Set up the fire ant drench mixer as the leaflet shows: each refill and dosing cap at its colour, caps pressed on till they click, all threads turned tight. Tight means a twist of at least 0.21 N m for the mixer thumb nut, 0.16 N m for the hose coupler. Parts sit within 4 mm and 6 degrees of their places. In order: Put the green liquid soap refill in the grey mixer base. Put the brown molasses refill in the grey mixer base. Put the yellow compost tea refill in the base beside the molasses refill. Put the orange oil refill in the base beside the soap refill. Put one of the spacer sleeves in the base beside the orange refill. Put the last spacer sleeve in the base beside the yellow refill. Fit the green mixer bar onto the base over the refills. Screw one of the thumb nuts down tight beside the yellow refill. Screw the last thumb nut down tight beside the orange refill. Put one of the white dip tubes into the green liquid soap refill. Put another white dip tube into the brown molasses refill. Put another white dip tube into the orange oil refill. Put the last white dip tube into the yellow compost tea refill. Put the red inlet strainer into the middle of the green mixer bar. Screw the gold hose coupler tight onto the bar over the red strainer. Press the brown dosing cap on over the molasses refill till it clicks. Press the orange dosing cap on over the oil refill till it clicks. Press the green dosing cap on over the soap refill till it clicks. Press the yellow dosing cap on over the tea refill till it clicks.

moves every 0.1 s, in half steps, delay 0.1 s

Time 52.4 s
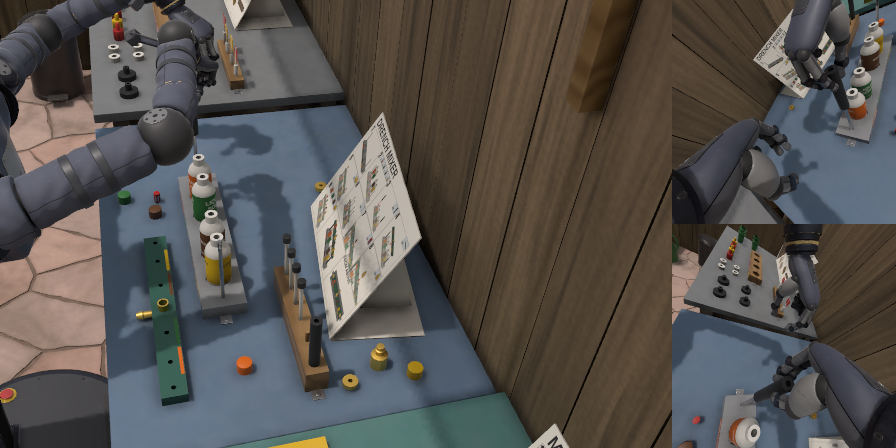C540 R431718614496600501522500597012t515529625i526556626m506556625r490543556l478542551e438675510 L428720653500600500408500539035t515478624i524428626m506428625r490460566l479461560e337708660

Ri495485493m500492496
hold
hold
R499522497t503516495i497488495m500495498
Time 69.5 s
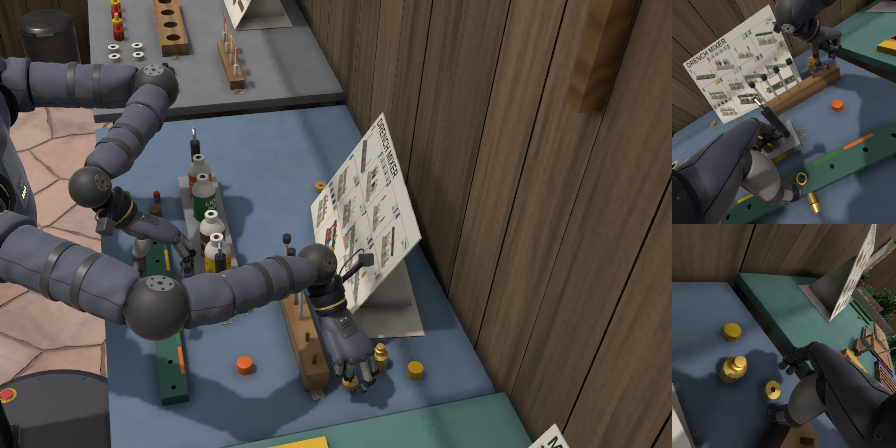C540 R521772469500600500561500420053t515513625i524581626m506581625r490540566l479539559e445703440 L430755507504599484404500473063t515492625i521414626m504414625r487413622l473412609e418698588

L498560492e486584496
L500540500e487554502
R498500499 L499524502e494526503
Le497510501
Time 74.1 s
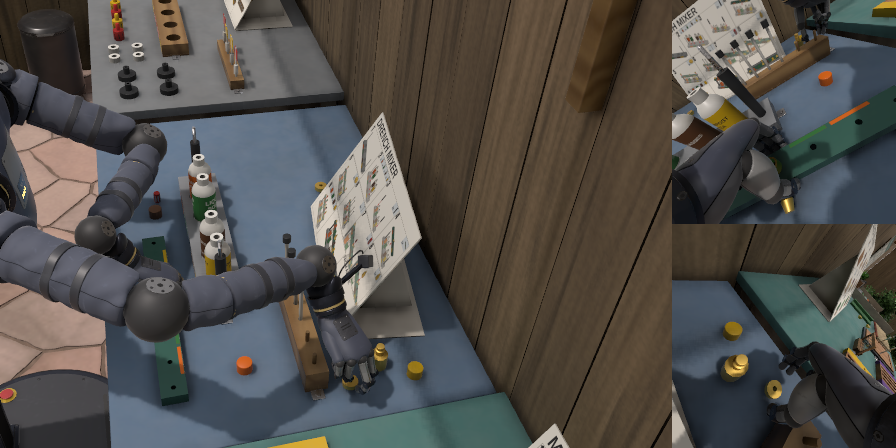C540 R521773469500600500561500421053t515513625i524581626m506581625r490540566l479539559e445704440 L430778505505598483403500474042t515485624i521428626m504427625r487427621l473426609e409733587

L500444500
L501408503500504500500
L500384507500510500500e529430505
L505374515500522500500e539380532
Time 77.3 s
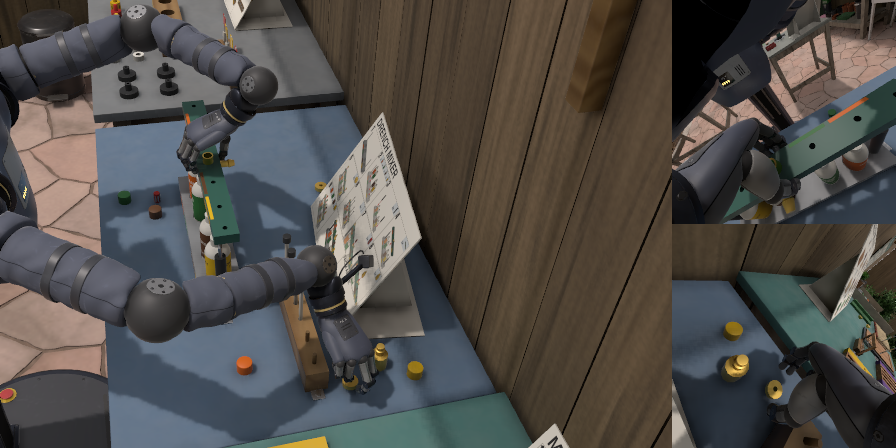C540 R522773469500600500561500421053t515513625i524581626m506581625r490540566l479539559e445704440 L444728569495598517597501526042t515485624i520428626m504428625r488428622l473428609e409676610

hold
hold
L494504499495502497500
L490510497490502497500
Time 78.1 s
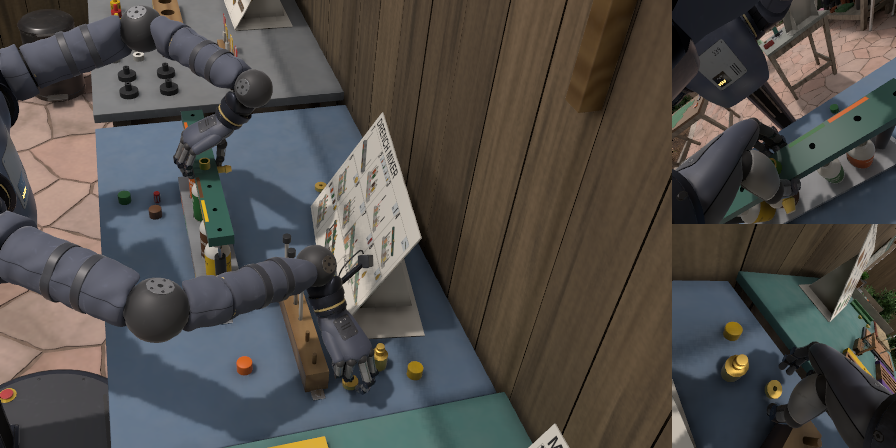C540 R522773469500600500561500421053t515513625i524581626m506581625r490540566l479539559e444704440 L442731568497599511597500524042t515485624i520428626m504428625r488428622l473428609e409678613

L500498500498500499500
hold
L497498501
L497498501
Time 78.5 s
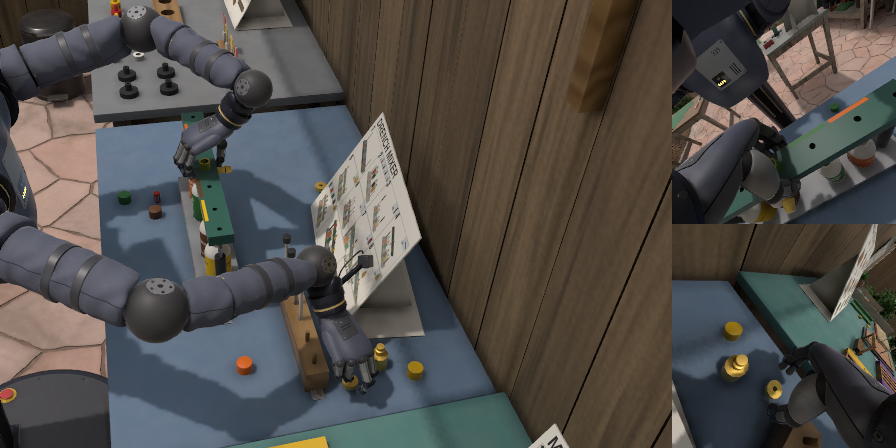C540 R522773469500600500561500421053t515513625i524581626m506581625r490540566l479539559e444704440 L442731568497599510597500524042t515485624i520428626m504428625r488428622l473428609e408678613

L499500502
L499502502
L500504500
L498506499
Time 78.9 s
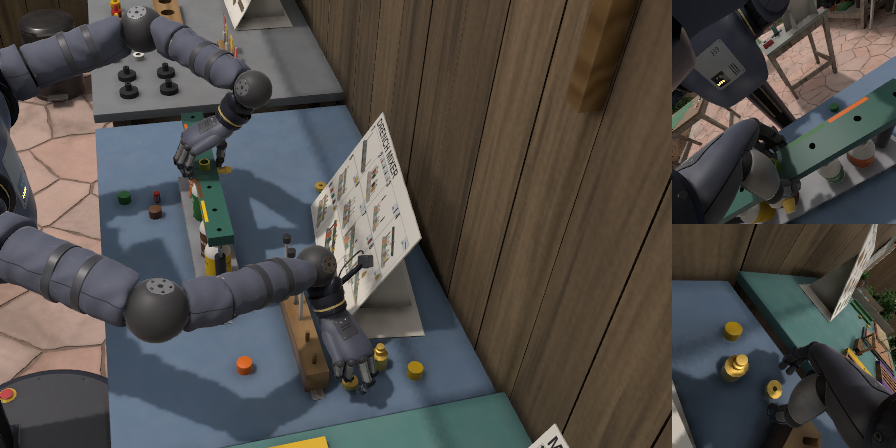C540 R522773469500600500561500421053t515513625i524581626m506581625r490540566l479539559e444704440 L442732569497599510597500524042t515485624i520428626m504428625r488428622l473428609e408678614

L498506499
L500508500
L500510500
Le502496497
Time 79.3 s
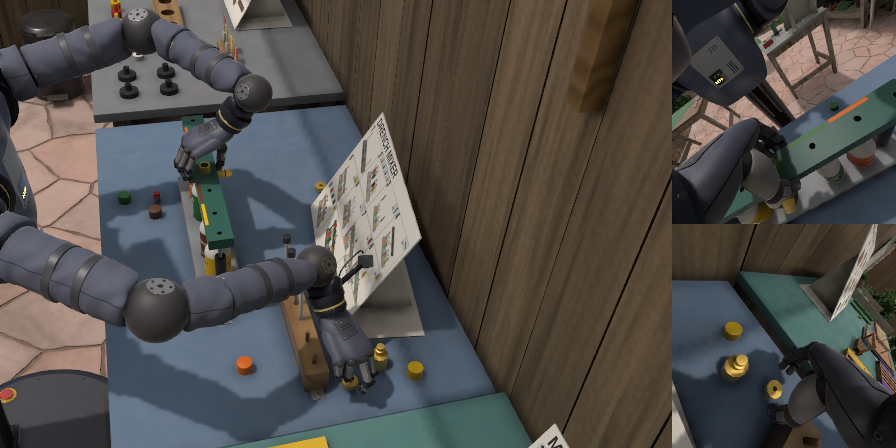C540 R522773469500600500561500421053t515513625i524581626m506581625r490540566l479539559e444704440 L442734569497599510597500524042t515485624i520428626m504428625r488428622l473428609e409680614

hold
L498496499500500500500
hold
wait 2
L500500500499500502500
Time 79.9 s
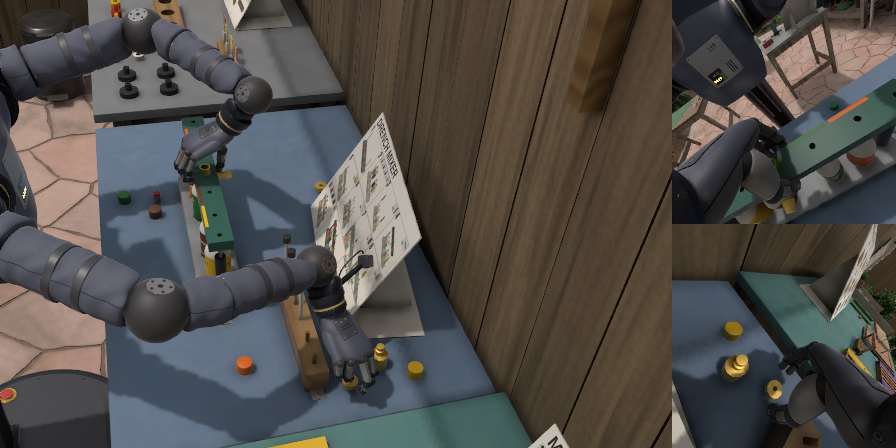C540 R522773469500600500561500421053t515513625i524581626m506581625r490540566l479539559e444704440 L442735568497599510597500524042t515485624i520428626m504428625r488428622l473428609e409679613

L502504501499500506500
L503506502498500508500
L504506500
L502506501
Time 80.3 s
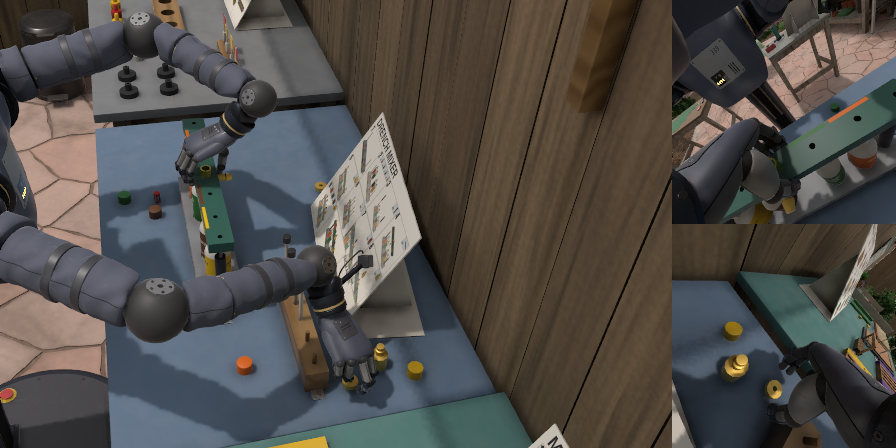C540 R521773469500600500561500421053t515513625i524581626m506581625r490540566l479539559e444704440 L442736569493599509597505524042t515485624i520428626m504428626r488427622l472428609e410681612

L502506501
L502506501
L502506501
L502508501
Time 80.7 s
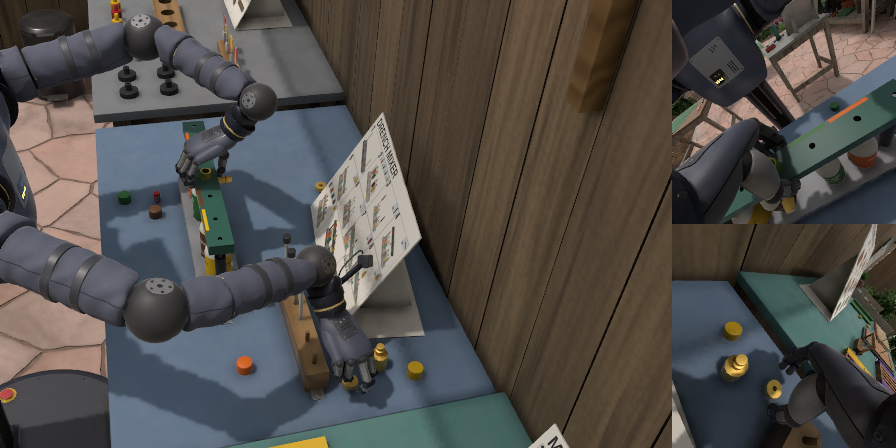C540 R521773469500600500561500421053t515513625i524581626m506581625r490540566l479539559e444704440 L442737569493599509597505524042t515485624i520428626m504427626r488427622l473428609e410682612

L500508500501500498500
L500510500
L500510500499500497500
L498510499500500496500
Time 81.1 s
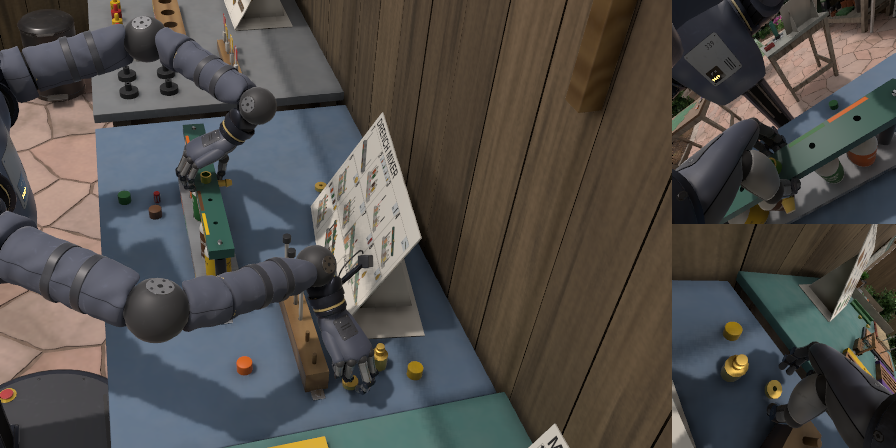C540 R521773469500600500561500421053t515513625i524581626m506581625r490540566l479539559e444704440 L442739569493599510597504524042t515485624i520428626m504427626r488427622l473428609e410683612

L498508499
L498508499501500498500
L498508499499500497500
hold
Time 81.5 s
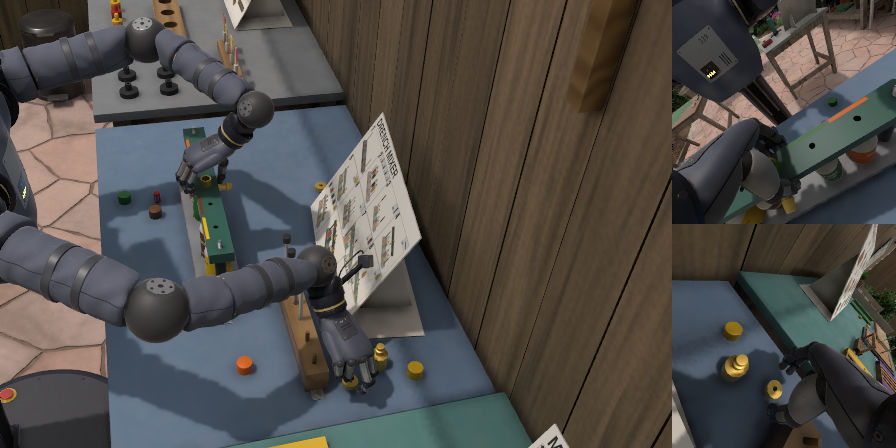C540 R522773469500600500561500421053t515513625i524581626m506581625r490540566l479539559e444704440 L442742568496599510597502524042t515485624i520428626m504428626r488427622l473428609e410684613

hold
R498514499t500505500i500495500m500495500
R498528499
R498526499t500505500i500495500m500495500
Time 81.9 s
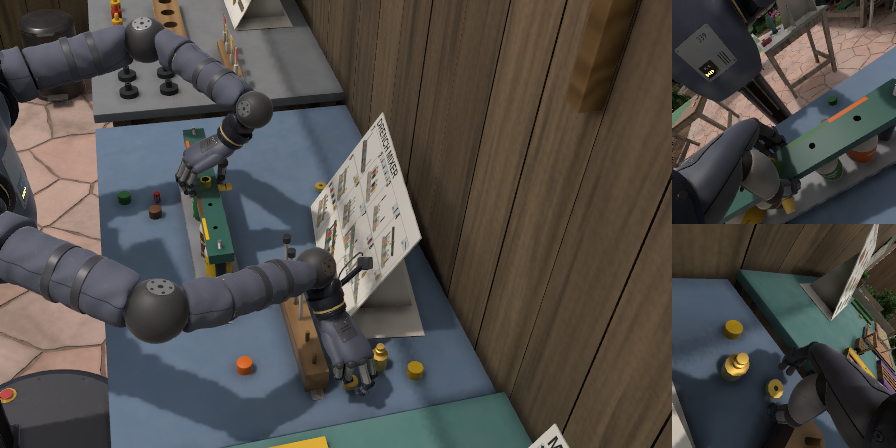C540 R521774469500600500561500421051t515514625i524580626m506580625r490540566l479539559e444705440 L442743568496599510597501524042t515485624i520428626m504428626r488427622l473428609e410684614

R498516499t500504500i500494500m500495500
R499508502t500504500i500494500m500495500
R499504502t500504500i500494500m500495500
Rt500504500i500494500m500495500
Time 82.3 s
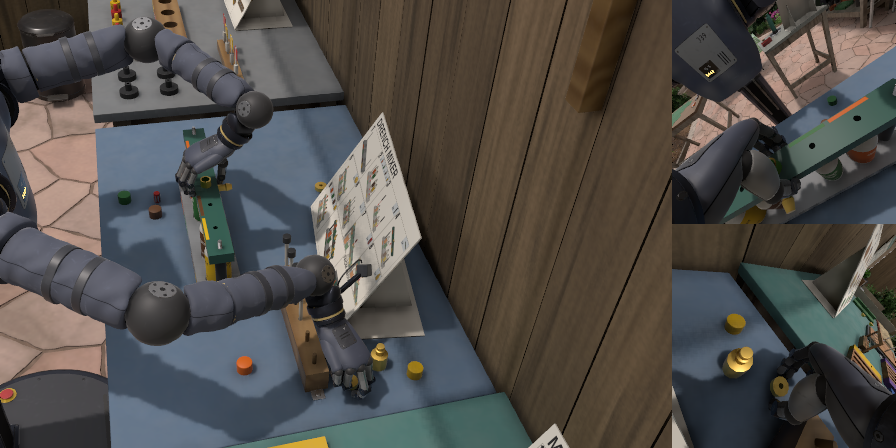C540 R521778469500600500561500421036t515520625i524572626m506572625r490540566l479539559e444707441 L442743568496599510597501524042t515485624i520428626m504428626r488427622l473428609e410684614

Rt500505500i500494500m500495500
Rt500505500i500494500m500495500
Rt500505500i500494500m500495500
Rt500501500m500495500
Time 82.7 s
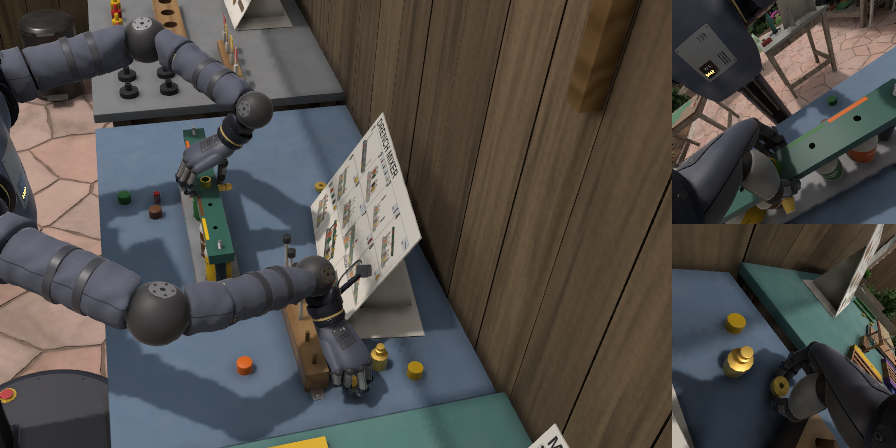C540 R521778469500600500561500421025t515525625i524565626m506566625r490540566l479539559e445707441 L442743568496599510597501524042t515485624i520428626m504428626r488427622l473428609e410684614

Ri500499499m500495500
Rt500506498i499496498m500499499
Rt501514497i499493498m500497498r500500498l500500498
R500494500t501516496r500500497 L499500502t499475494i500515496m501508497r500503500
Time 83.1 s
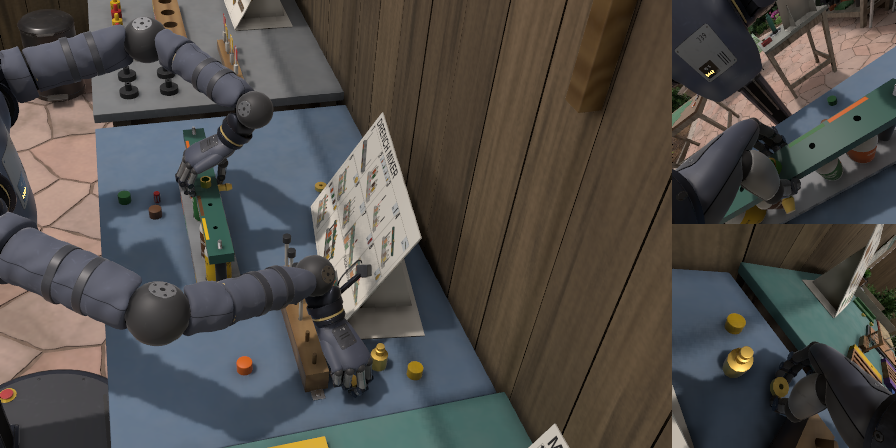C540 R521778469500600500561500421023t515525625i524563625m506563625r490540566l479539559e444707441 L442743568496599510597501524042t515485624i520428626m504428626r488427622l473428609e410684614

R500472500i499492498m500495498l501500497 Lt500491499i500505499m500503499r500501500l500501500
R497446501r500500497 L498498499t500501500i500499500m500499500r500499500l500499500
R490416506500494500500m500494498r500500497l501501497 L498496499t500502500i500498500m500498500r500497500l500497500
R483394513500486500500 L499492502t500502500i500496500m500496500r500496500l500496500
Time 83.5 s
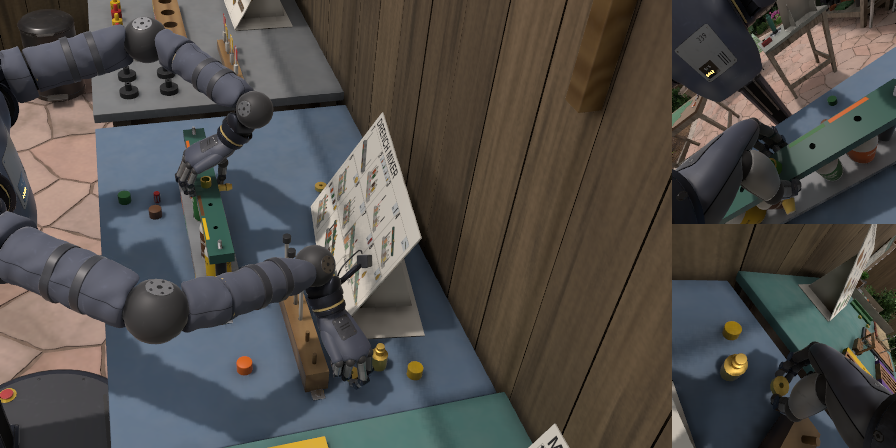C540 R521770469500600500561500421022t515527624i524564626m506564625r490540562l479539556e444704440 L442742568496599510597501524045t516487624i521427626m504427626r487427622l473427609e409684614

R470386524500474500500t502514496i499491497r500500497l500500498 L499474502t500503500i500496500m500496500r500495500l500495500e499480497
R456390532500462500500t502516496i498490497m500493497l500500498 L499452502t500506500i500490500m500491500r500491500l500489500e497472498
R442400540500450500500t502518495i498489497r500501497l500500498 L498422508500492500500t500503500i500493500m500493500r500493500e491460504
R432410549499442502500l500501498 L499402522500482500500t499500500e482452515
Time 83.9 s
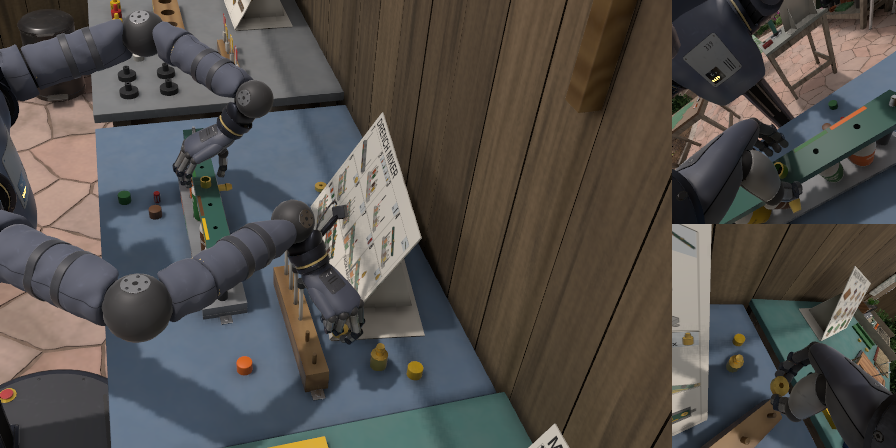C540 R513746475501600500578500438022t515527624i524563626m506563625r490540559l479540553e441694431 L442735569496599510597501524057t515491624i521419626m504419626r487419622l473418610e409681614

R425422558499434502500 L503404550498460499500t500498500e467458541
R417436563500428500500r499501499l500501499 L504422576498440499500e451470564
R415448566502426501500 L504444593497430498500t500499500e445482575
R415458566501426503500 L505462595497428498500e438490575
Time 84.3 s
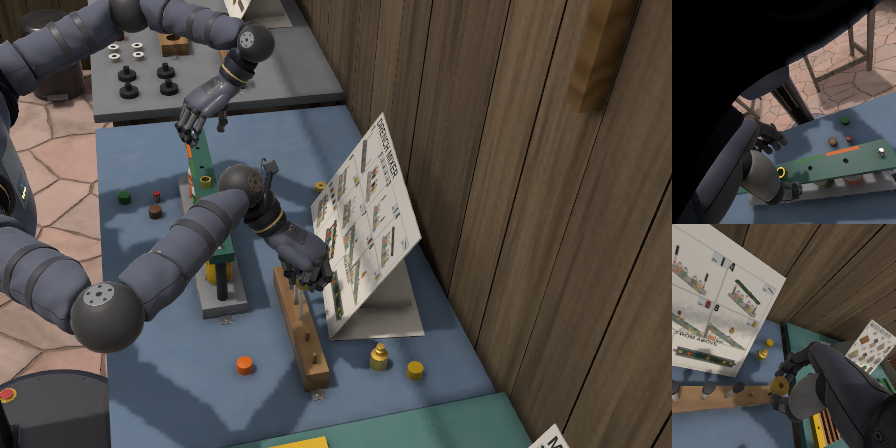C540 R498731486501600500597499477021t515527624i524563626m506563625r490541557l479541552e434688421 L443717579494600508586501551058t515490624i521417626m504417626r487417622l473415609e401672622

R416470565501426503500r500501499l500501499 L506476594499428497500e437494570
R414478564502426501500 L505484591499428497500e434498566
R414486564502426501500 L503488590499428497500e430502561
R417494563501426503500 L504494593499428497500e427504555
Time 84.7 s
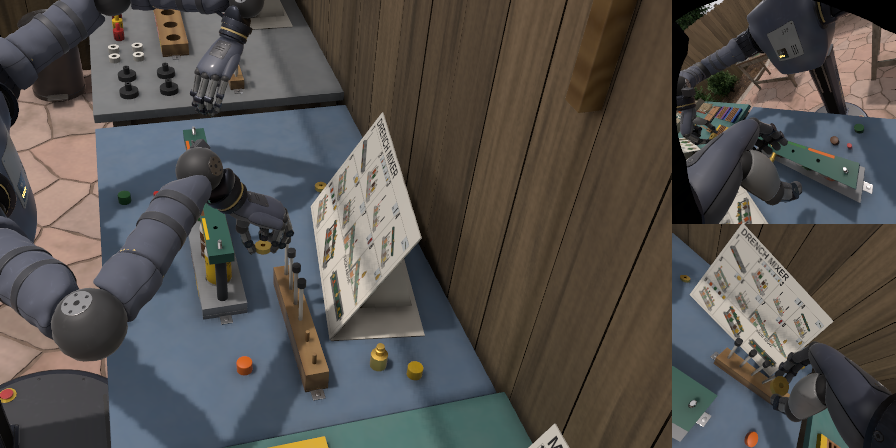C540 R477723502501600500592499539021t515527624i524563626m506563625r490542556l478542551e429686416 L444710602493600502539501592058t515490624i521417626m504417626r487417622l473415609e387670638

R425500558501434503500 L504498593500428496500
R435508552502442501500 L504500593502428497500
R449518540502454501500 L504504593502428497500
R463524527502468501500 L505506591502428497500e431506532
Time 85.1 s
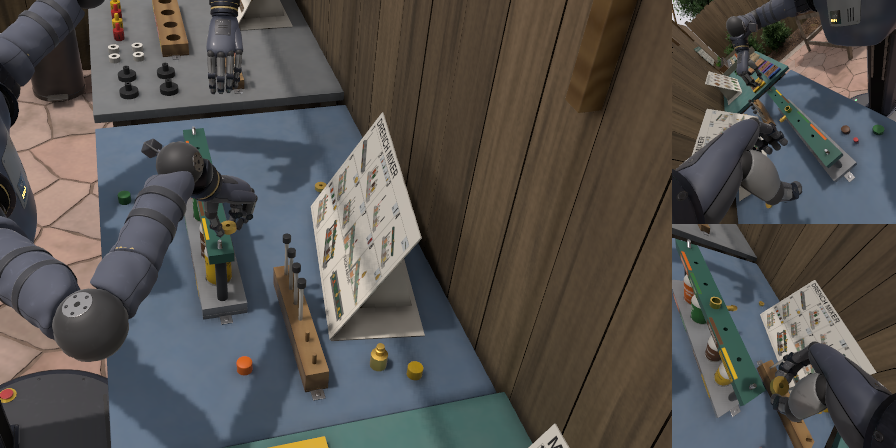C540 R461724514501600500563500577021t515527624i524563626m506563625r490542556l478542551e429687416 L445710623495600499484500599058t515490624i521417626m504417626r487417622l473415609e371672649

R479526516501482503500t502515496i498490497m499494498r500501500 L503510590502428497500e434504526
R494522506t502513497i499492497m500495498 L503514590502428497500e436508523
R500516500 L504518585502432497500e445510519
R501510498m500496498 L505518579504436498500
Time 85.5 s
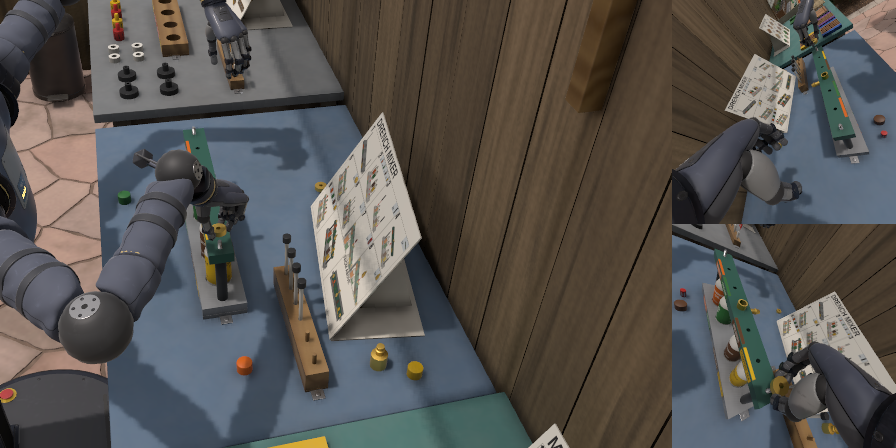C540 R457729516500600500554500584022t516526624i524563626m506563625r490543556l478542551e431689417 L446713643498600498434501575058t515490624i521417626m504417626r487417622l473415609e357674655

L503520567504446498500
L501522554503456499500
L503520539503468499500
L503520523503482499500
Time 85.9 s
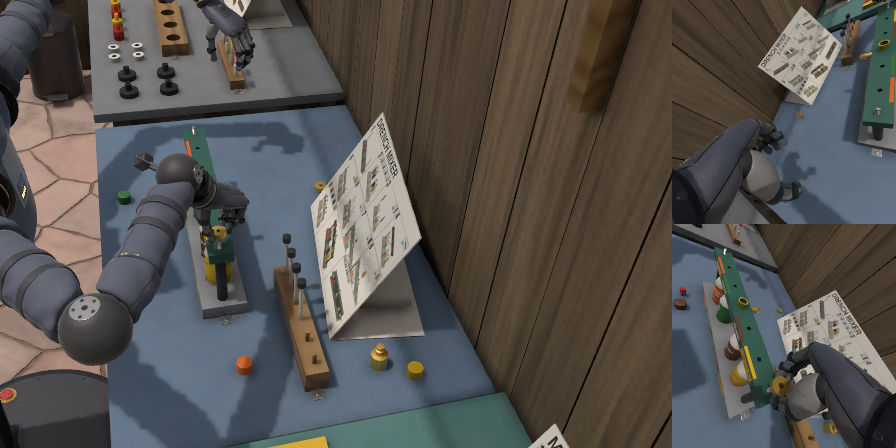C540 R457730516500600500554500584022t516526624i524563625m506563625r490543556l478542551e430689417 L446717656500600499412500547058t515490624i521417626m504417626r487417622l473415609e349676658

L501514510502492501500
hold
hold
L498498499
hold
